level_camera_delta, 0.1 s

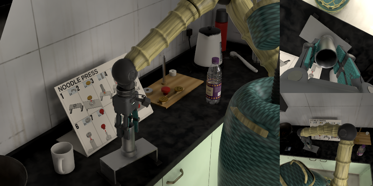R -68 794 1183, 0 100 0, -53 0 -85, 44. Base. Camera 1770, -1 48 88, 100 3 0

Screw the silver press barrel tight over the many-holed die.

R500500500500500500510 B500500500
